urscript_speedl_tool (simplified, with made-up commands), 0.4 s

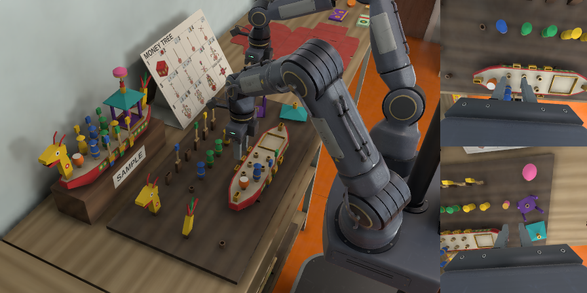R 123 770 1258, 0 100 0, 44 0 90, 22. L 61 824 947, 1 100 0, 44 0 90, 31. Base. Camera 1746, 0 65 76, 100 0 0

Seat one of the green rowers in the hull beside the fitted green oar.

right: speedl(in_tool([0.001, 0.001, 0.001, 0.00, 0.00, 0.00]), a=5)
right: rq_move(204)
left: speedl(in_tool([0.215, 0.043, 0.071, 0.01, 0.01, 0.00]), a=5)
left: rq_move(182)
set_base([0.000, 0.000, 0.000])
